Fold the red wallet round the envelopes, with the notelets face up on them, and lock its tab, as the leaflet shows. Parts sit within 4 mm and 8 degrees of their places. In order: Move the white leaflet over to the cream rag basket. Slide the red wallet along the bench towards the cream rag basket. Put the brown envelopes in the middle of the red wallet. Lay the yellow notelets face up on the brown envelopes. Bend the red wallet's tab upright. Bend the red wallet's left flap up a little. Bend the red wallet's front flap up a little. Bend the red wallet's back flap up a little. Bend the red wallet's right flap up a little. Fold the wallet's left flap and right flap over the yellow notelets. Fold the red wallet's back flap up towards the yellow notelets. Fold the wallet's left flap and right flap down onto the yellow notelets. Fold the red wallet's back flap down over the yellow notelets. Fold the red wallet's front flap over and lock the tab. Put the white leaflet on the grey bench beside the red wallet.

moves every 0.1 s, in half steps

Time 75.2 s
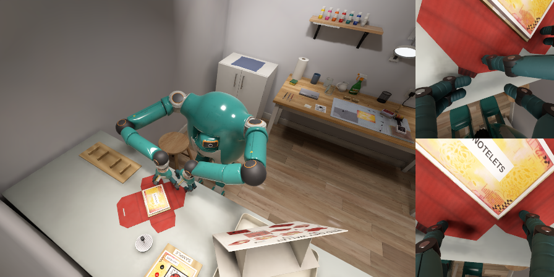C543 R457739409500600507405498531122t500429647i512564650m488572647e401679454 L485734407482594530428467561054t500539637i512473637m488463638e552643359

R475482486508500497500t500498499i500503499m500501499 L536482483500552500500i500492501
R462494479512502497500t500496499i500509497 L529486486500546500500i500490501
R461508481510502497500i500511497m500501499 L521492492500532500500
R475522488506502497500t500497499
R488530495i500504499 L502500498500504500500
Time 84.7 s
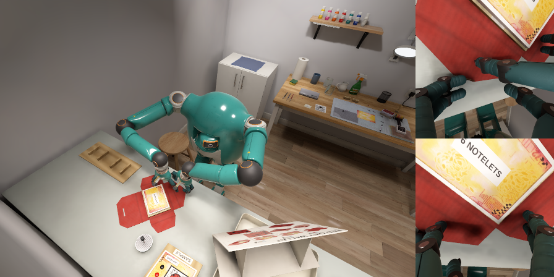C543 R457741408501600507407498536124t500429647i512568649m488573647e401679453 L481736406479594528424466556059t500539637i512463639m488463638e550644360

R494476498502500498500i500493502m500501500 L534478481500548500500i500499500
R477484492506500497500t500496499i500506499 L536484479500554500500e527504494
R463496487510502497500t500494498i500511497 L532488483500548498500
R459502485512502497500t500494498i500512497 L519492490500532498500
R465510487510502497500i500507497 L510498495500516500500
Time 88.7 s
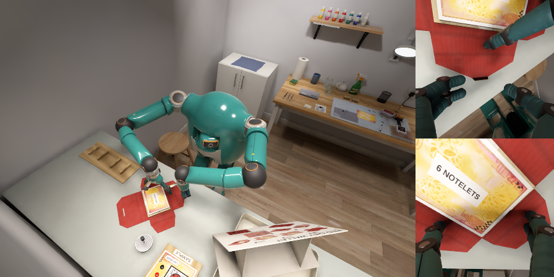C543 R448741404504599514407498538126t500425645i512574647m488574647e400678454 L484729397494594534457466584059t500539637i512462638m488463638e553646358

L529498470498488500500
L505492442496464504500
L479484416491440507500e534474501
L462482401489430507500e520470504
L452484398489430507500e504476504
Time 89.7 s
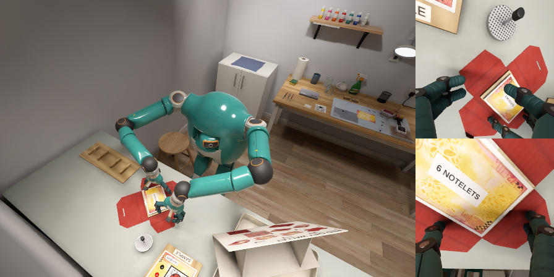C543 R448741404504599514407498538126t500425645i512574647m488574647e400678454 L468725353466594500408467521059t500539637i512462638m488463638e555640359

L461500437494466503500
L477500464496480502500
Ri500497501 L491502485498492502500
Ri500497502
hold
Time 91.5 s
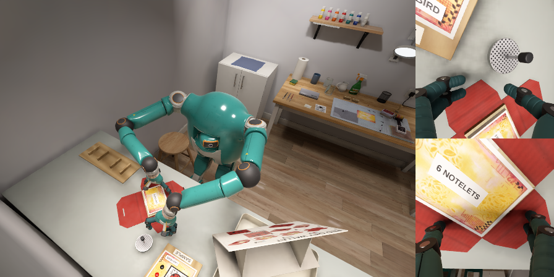C543 R448741404504599514407498538126t500425646i512574647m488574647e400678454 L461736343465593491406466506059t500539637i512462638m488463638e547647360

L494540498
L494526501
L493516507
L493508511
Rt500501500i500495502 L493504513
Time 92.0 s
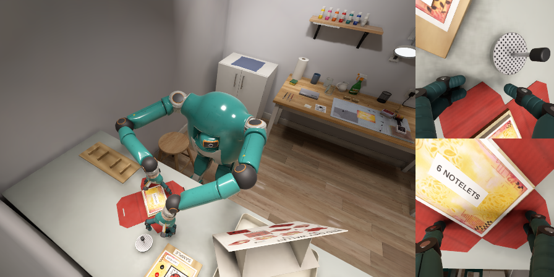C543 R448741404504599514407498538126t500425646i512574647m488574647e400678454 L460741344465593490406466506059t500539637i512462638m488464637e545650360

L495500510m500498501
L495498510m500498501
L497494510m500499501
L498490506
Rt500502501 L497488508
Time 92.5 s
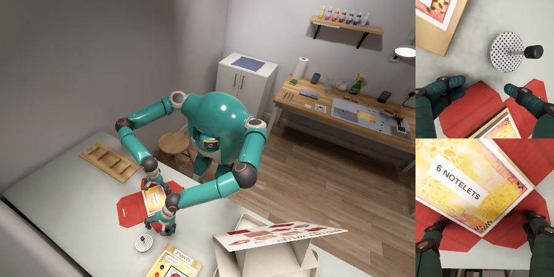C543 R448741404504599514407498538126t500425645i512574647m488574647e400678454 L460739344465593490406466507060t500539637i512462638m488461639e545649360

L497490508
L495494508
hold
L498500506m500501500
Ri500494502
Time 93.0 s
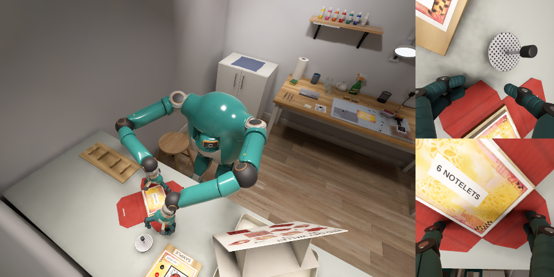C543 R448741404504599514407498538126t500425645i512574647m488574647e400678454 L460737345465593490406466507060t500539637i512462638m488461639e545648360

L498500506
L495494510
L495486512m500502499
L493480517
L490478523
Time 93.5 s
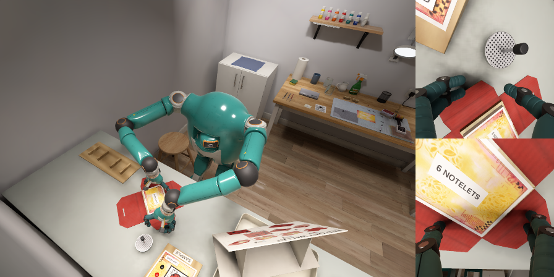C543 R448742404504599514407498538126t500425645i512575646m488574647e400678454 L459734346465593490406466507059t500539637i512462638m488462638e545646360

L488478527
L486482529
L486486527
L486490525e487482509
Ri500493503 L489496517m500500501
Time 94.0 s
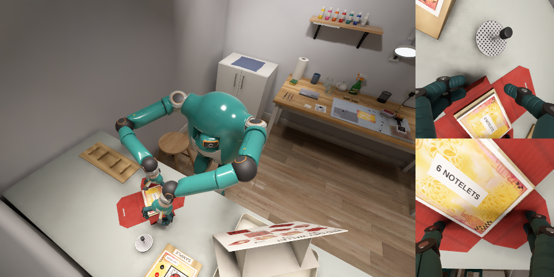C543 R448741404504599514407498538126t500424645i512574646m488574647e400678454 L456729352466593490406466506059t500539637i512462638m488463637e543642362

Rt500503501
L503504492m500500501
L508504481
L508504471m500499501
L511502469500502500500m500499501
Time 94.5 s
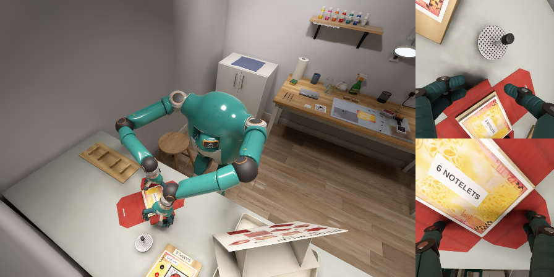C543 R448741404504599514407498538126t500425645i512574647m488574647e400678454 L458729349465593491406466506059t500539637i512462638m488463638e544642362

Rt500503502 L521498486502510498500
L533496511504520498500
L546494546504534496500m500500499
L560494573506544495500
L567492588509550493500
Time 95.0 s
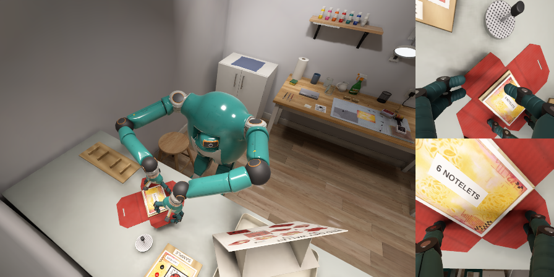C543 R448741404504599514407498538126t500425646i512574647m488574647e400678454 L470727360467594504410468530059t500539637i512462638m488463638e555641359

Rt500503501 L567494590511550493500
L561498587511550493500e536494497
L553500585509550493500
L539508582509550493500
L529518581509548493500
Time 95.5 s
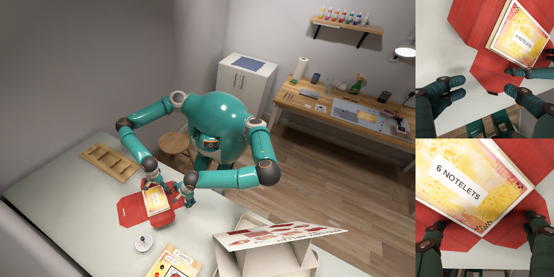C543 R448741404504599514407498538126t500425646i512574647m488574647e400678454 L485727383480595524431469565059t500539637i512462638m488463638e564641358

L522520578508546495500
L520518576508544495500
L519518564508538495500
Ri500492503 L514514549506530495500e474510502
L508508527504518496500
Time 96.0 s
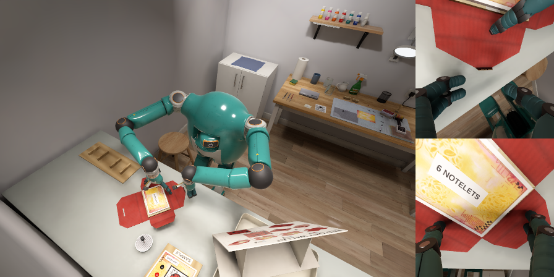C543 R448741404504599514407498538126t500425646i512574647m488574647e400678454 L490731401494594534456467583059t500539637i512462638m488463638e558645358

hold
Rt500504501
hold
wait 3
L496502496
hold
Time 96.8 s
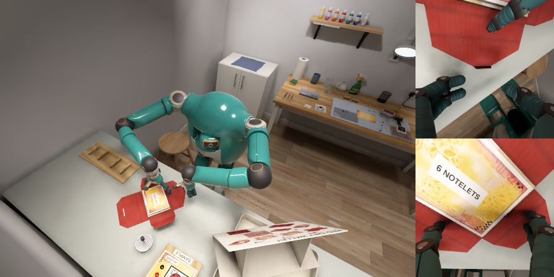C543 R448741404503599514407498538126t500424645i512574647m488574647e400678454 L490731401494594535456466583059t500539637i512462638m488463638e557645358

L498500498
hold
Ri500492502
L498510500
Rt500505502 L496526502
L494538501
L492542499500502500500
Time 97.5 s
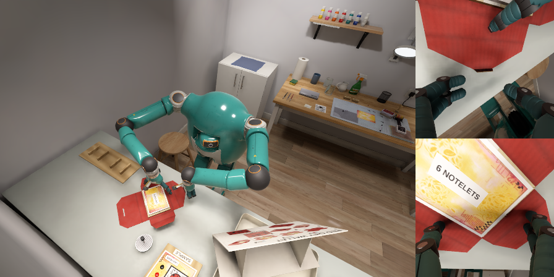C543 R448742404504599514407498538126t500424645i512574646m488574647e400678454 L489735401494593535456466583059t500539637i512462638m488463638e556648358

Rt500505503i500491504 L492536499
L490524499
L488514499
Rt500505502 L484508501i500499501
L486504501i500497502
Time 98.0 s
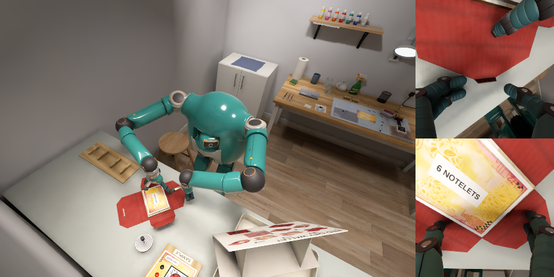C543 R448741404504599514407498538126t500425646i512574646m488574647e400678454 L487741401495594535457467584058t500539637i512464636m488463638e552652358

L486500499
L488496497i500497503
Ri500490504 L488492497
Rt500504501 L490488495
L490486495
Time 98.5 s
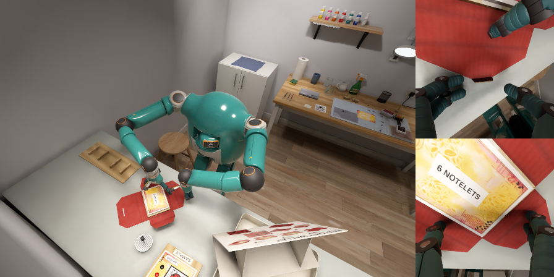C543 R448741404504599514408498538126t500425646i512575647m488574647e400678454 L486739402495594535456467583061t500539637i512459640m488463638e552651358

L490488497i500502500
Ri500490503 L492494497i500504499
Rt500504502
Li500506499
Li500506498
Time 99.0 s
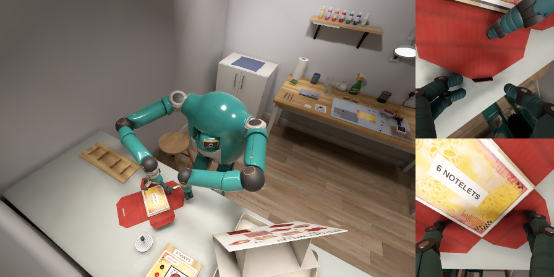C543 R448741404504599514408498538126t500425645i512574646m488574647e400678454 L486738402495594535456467583061t500539637i512459640m488463638e552651358

R500520502 L490494497i500507498
Ri500490504 L488488497
L484480495i500507498
Ri500489504 L479476492i500508498e494482503
L473474490i500509498
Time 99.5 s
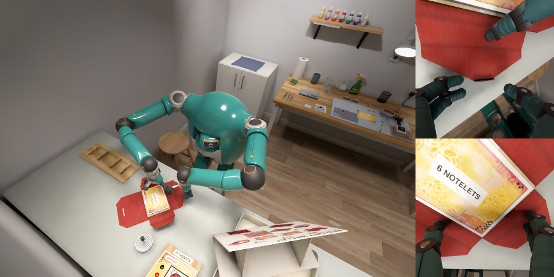C543 R448741404504599514408498538126t500425646i512575647m488574647e400678454 L485735401495594535455467583060t500539637i512460638m488463638e552648358

Rt500503501 L469476489
L467482489
L469488491i500508500
Ri500488503 L476494496
Rt500503501 L484500499i500507501
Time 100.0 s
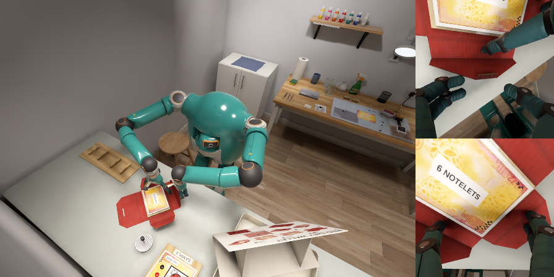C543 R448741404504599514408498538126t500425645i512575646m488574647e400678454 L480730398495594534456468584059t500539637i512462636m488463638e549646359

R500518502 L496502502
L510504503i500508502
R500508502i500488504 L522506502
R502496502 L531504494i500500501
R502478502 L535500491i500495500
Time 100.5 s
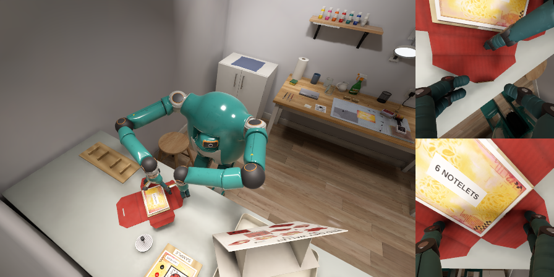C543 R448741404504599515408498538126t500425645i512571647m488574647e400678454 L483730397495594535457466584056t500539637i512469638m488463638e553647358

R502458504 L537500489i500494500
R498454506t500499500i500504500 L529502492
R498460506i500509498 L514502495
R498474502t500498499i500509497
R500490502i500506498
